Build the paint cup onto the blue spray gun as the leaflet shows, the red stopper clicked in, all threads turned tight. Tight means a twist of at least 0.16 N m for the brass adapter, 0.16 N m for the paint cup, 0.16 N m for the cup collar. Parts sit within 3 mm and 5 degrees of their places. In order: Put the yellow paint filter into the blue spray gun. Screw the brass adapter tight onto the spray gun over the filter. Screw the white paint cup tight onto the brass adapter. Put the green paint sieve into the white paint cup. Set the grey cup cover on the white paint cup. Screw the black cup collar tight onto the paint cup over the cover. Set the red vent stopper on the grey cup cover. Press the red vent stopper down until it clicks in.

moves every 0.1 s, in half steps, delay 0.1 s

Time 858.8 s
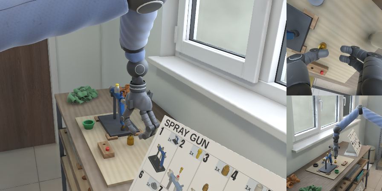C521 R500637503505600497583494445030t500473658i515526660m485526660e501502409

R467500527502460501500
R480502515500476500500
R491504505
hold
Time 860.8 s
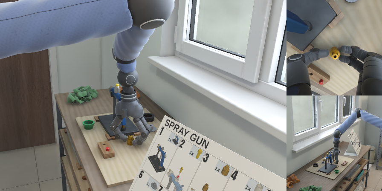C521 R494648508506600499592494462028t500475658i515525660m485525660e503510415

Ri500495500m500495500
Rt500498500i500495500m500495500
Ri500495500m500499500
Ri500495500m500501500
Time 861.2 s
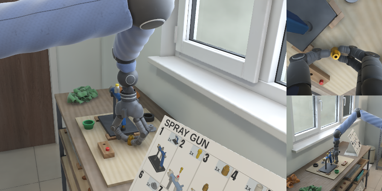C521 R495648508506600499592494462020t500477659i515519660m485520660e503510415

Ri500499500
Rt500504499i500498499m500496499
Rt500507497i500497497m500493497
Ri500496498m500494498
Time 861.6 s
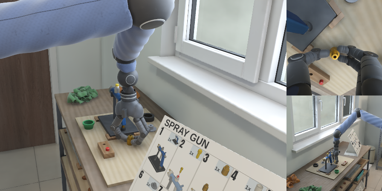C521 R495648508506600499592494462017t500478658i515517660m485518660e503510415

Rt500506497i500495498m500495498
Rt500507498i500494498m500494498
Rt500508497i500493497m500493497
hold
Rt500509496i500491496m500491496
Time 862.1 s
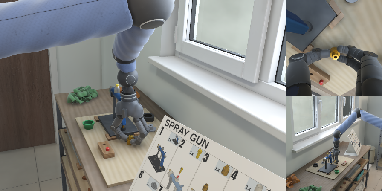C521 R494648508506600499592494462016t500479658i515516660m485518660e503510415

R498496499
R498492499t500510496
R497484501m500490496
R494468504t500510495
R489454506i500490495m500490495e491470500
R484440511t500511494m500489494e489466506
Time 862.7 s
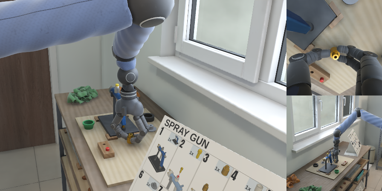C521 R494643508506600499592494462015t500479658i515516660m485518660e501506414

R482428516498500499500t500512494i500489494m500488494e489464506
R480420520e485460509
R478416525e483456514
R477412533498500499500e481452518
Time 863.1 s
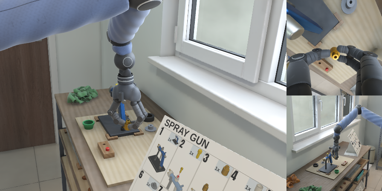C521 R490628512506600499592494462015t500479658i515516660m485518660e498496415

R477412538e479454528
R475414548499500497500e477454533
R475418552e475456542
R474424559
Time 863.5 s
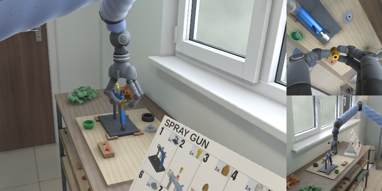C521 R486610521508600499592492462015t500479658i515516660m485518660e493485423

R475432563498498499500
R475444568e459448565
R477454568e452444566
R478462565501500498500e464466558
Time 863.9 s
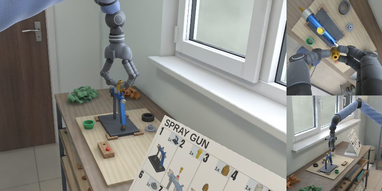C521 R481597535508600498593492463015t500479658i515516660m485518660e484474436

R482474557501498498500
R488484547
R491492535
R491500520
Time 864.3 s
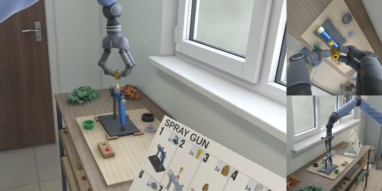C521 R478592547509600498593491464015t500479658i515516660m485518660e480472445

R495502507
hold
R496498498
hold
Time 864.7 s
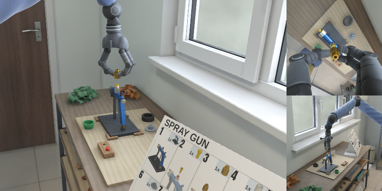C521 R477593548509600498593491464015t500479658i515516660m485518660e480472446

R497498501
hold
R497504501
R497510503498500499500
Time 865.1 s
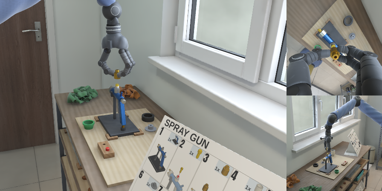C521 R477593548509600498593491464015t500479658i515516660m485518660e480473446

R497518503
R497520503
R496518500499500502500
R496514500
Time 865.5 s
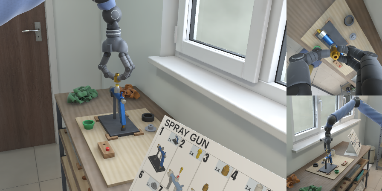C521 R477598549508600497593491464015t500479658i515516660m485518660e481475448

R498510499
R498508499
R496508500
R496508500
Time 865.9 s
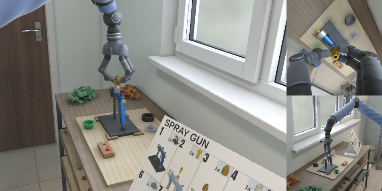C521 R477600548508600497593491464015t500479658i515516660m485518660e482477449

R497510501
R497512501
R497510501
R498506499
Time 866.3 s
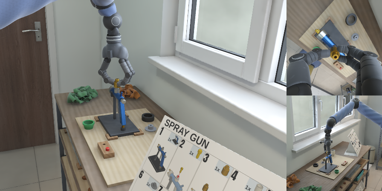C521 R477603549508600497593491464015t500479658i515516660m485518660e482479449

R496502500
hold
Rm500487493
hold
R497500501500508500500
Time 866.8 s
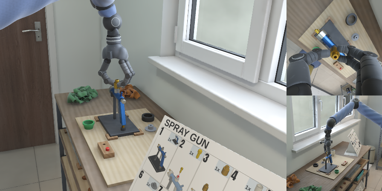C521 R477604549508600497593491464015t500479658i515516660m485518660e483479449

R498500499500544500500
R500500500502582501500e512528507
R500500500500600500500
R500500500500604500500
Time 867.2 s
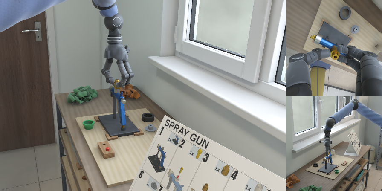C521 R477604548505600494564492423015t500479658i515516660m485518660e484483451

R500500500500604500500
R500500500500604500500
R501500498500604500500e520538494
R501500498500600500500
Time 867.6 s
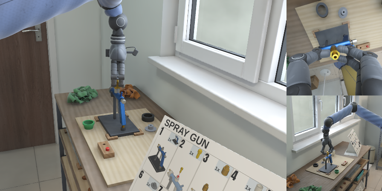C521 R477604548499600493492492401015t500479658i515516660m485518660e489491449

R499498497500600500500
R499498497500598500500
R499498497498596499500e519534482
R499498497498594499500
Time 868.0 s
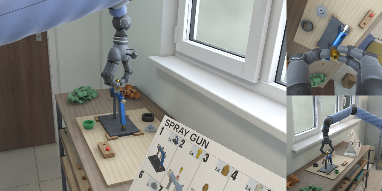C521 R477604548493600496421492439015t500479658i515516660m485518660e493498445

R499498497500596500500
R499498497500594500500e519536476
R499498497499588502500e508504477
R497498497499586502500e503492477
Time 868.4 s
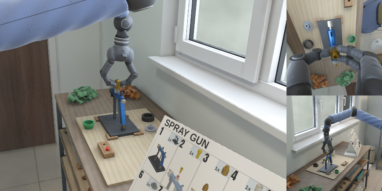C521 R477604548491600501401491495015t500479658i515516660m485518660e496503440

R496498498500586500500
R496498498500588500500
R496498498500590500500e512524483
R496498498498592499500
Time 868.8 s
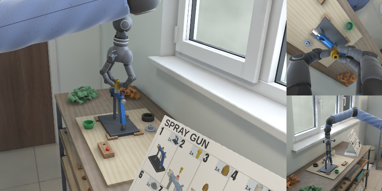C521 R477604548493600506418491557015t500479658i515516660m485518660e498505436

R496498498500592500500
R496498498500588500500e507520494
R496498498499584502500e496484498
R497498501499584502500e493478501
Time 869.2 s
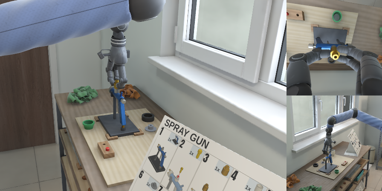C521 R477604548498600509471491595015t500479658i515516660m485518660e499506434

R497498501500584500500
R497498501500584500500e499504508
R497498501500586500500e490476513
R497498501498590499500
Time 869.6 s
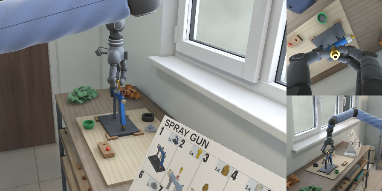C521 R477604548503600509534491594015t500479658i515516660m485518660e497503436

R497498501498590499500t500510495i500491495m500489493e496500520
R497498501500562500500t500504498i500496498m500495497
R498498499500524500500t500499500i500501500m500501500
Rt500498500i500502500m500502500
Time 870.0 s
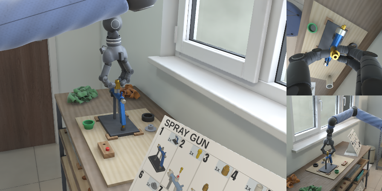C521 R477604548506600506572491569016t500479658i515516660m485518660e497503439

R498498499500500500500t500497500i500503500m500503500
Rt500496500i500504500m500504500
Rt500496500i500507500m500504500
Rt500499500i500506500
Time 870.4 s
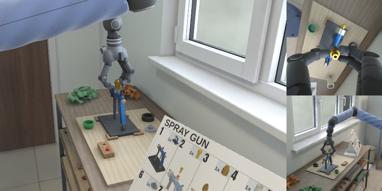C521 R477604548506600506572491569025t500474658i515521660m485523660e497503439

Ri500503500
hold
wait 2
R497498501500460500500e494480493
R496498500499422502500
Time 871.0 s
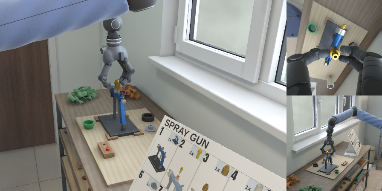C521 R477604548506600506569491572027t500474658i515525660m485524660e496501438

R496496498497408501500e498486488
R499498497498406499500e497486492
R498498499500406500500
R498498499499406502500e496488500
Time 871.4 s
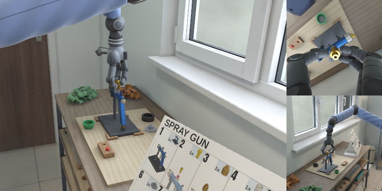C521 R477604548501600507507493599027t500475658i515525660m485524660e495497436

R500496500497406501500
R497496501498406499500e490478509
R497498501500404500500
R499498502501406498500e487478514
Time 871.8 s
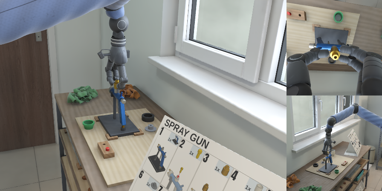C521 R477604548496600505440494580027t500475658i515525660m485524660e493492438

R500498500499406497500
R498498499499406497500e482474521
R497498501500406500500
R497496501501404498500e478470521
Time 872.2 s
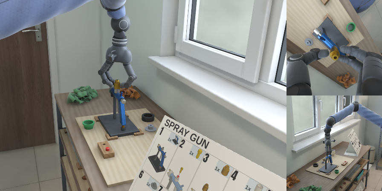C521 R477604548495600502402495521027t500475658i515525660m485524660e489486442

R499496502501404498500
R499496502501404498500e475466522
R497498503501402498500
R497496503503400499500
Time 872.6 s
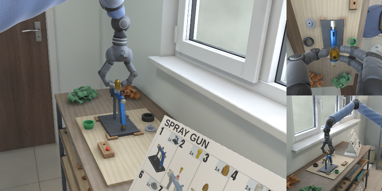C521 R478604548497600499413496451027t500475658i515525660m485524660e483478446

R497498501503400499500e476470516
R497496501503398499500
R495496502503398499500
R495498502503398499500e475470513
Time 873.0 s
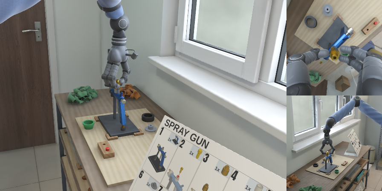C521 R478604548499600498471498404027t500475658i515525660m485524660e478471449

R497498501503396499500
R496496500503396499500
R496496500504398502500e474470510
R496498500504398502500
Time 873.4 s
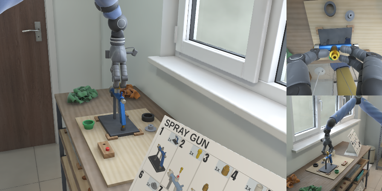C521 R477604549500600500556500417027t500475658i515525660m485524660e471463451

R496498500502418501500t500506500i500495500m500495500
R496498500500456500500
R497496501i500495500m500495500
Rt500498500i500495500m500498500
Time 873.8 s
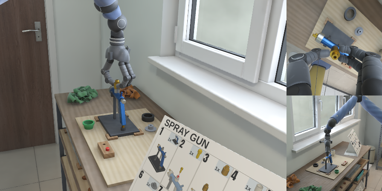C521 R477604549500600500583500444019t500479659i515520660m485520660e468459452

Ri500495500m500500499
Rt500499500i500499500m500499500
Rt500505498i500498498m500496498
Rt500510495i500495496m500492496
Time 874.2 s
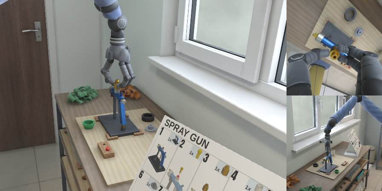C521 R477604549500600500583500444017t500478658i515518660m485519660e468459452

Rt500508496m500493497
Rt500508496i500493497m500493497
hold
Rm500492497
Rt500508496
R497498501500520500500i500492496m500492496e526528490
R497498501500560500500t500509495e548550480
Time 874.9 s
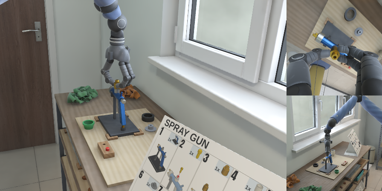C521 R477604549501600500579499439016t500479658i515518660m485519660e470461451

R500498500500590500500t500509495m500491495
R500498500500602500500t500511494i500490495m500490495
R500498500500602500500
R500498500500602500500e531540489
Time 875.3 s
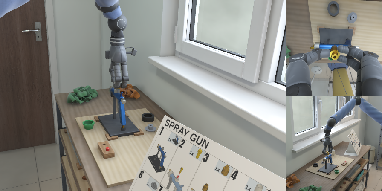C521 R477604549500600500520500402016t500479658i515517660m485518660e478471448

R500498500500602500500
R498498499500600500500
R499498497500598500500e524534491
R499498497500598500500
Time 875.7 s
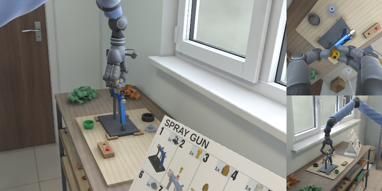C521 R478604548500600500447500415016t500479658i515517660m485518660e483478445

R499498497501598498500
R497498497501598498500e518532493
R497498497500594500500e508514497
R497498497500588500500
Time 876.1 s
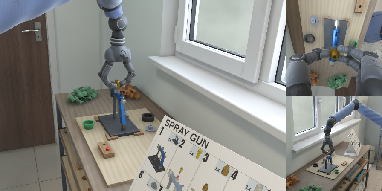C521 R478604548499600500404500472016t500479658i515517660m485518660e487483444

R497498497499584497500
R497498497498588499500e513526499
R494498498498594499500
R494498498499596497500
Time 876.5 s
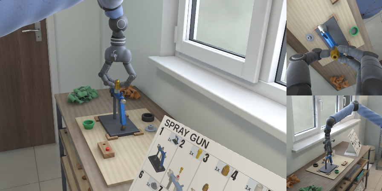C521 R477605548499600500408499538016t500479658i515517660m485518660e489488443

R494496498499598497500e512528497
R494496498500598500500
R494498498498598499500e511526500
R494498499498596499500
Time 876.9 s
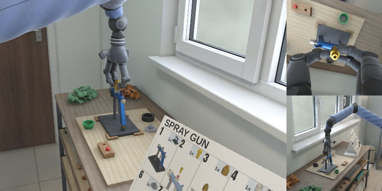C521 R477605548499600501458499591016t500479658i515518660m485519660e492493442

R494498499498598499500
R494496499498598499500e509526504
R494496499498598499500
R495498502498598499500e507522505
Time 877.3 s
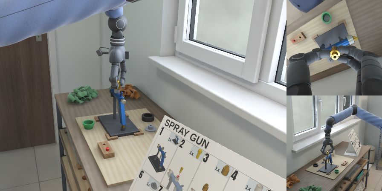C521 R477605548500600501530499595016t500479658i515518660m485519660e494499441

R495496502498592499500t500509496i500491495m500491496
R495496502498560499500t500503498i500497498m500497498
Rt500499500i500501500m500501500
Rt500498500i500502500m500502500
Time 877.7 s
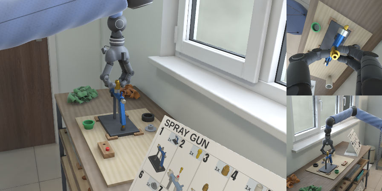C521 R477605548500600500569500573018t500478659i515518661m485520660e495502442

R497498501500500500500t500497500i500503500m500503500
R497498501t500496500i500504500m500504500
hold
Rt500499500i500504500
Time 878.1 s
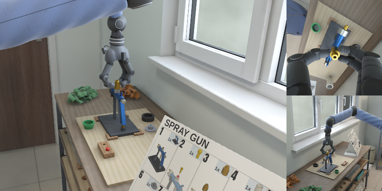C521 R477605548500600501569500573025t500474658i515522661m485523660e495502442

Ri500502500
hold
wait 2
R496498498500460500500
R496498498500418500500e495486502
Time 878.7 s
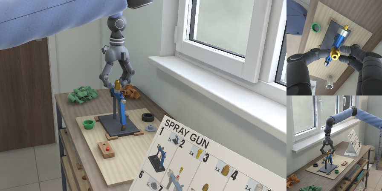C521 R477605548500600500566500575027t500474658i515524661m485524660e495501442

R498496499500402500500
R498496499500402500500e491476500
R498496499500402500500
R497496501500404500500
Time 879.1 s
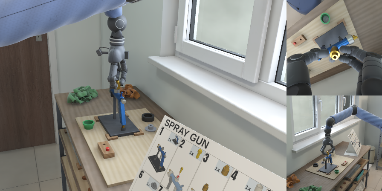C521 R477605547500600500499500600027t500474658i515524661m485524660e493496442

R498498499500402500500e490478502
R498498499500402500500
R498496499500402500500e490478502
R499496502502404501500
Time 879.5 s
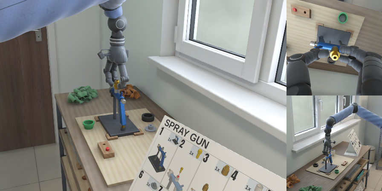C521 R477605547500600500432500573027t500475658i515524661m485524660e491490443

R499498502502404501500e488476503
R500498500500402500500
R497496501500402500500
R497498501500402500500e486476507
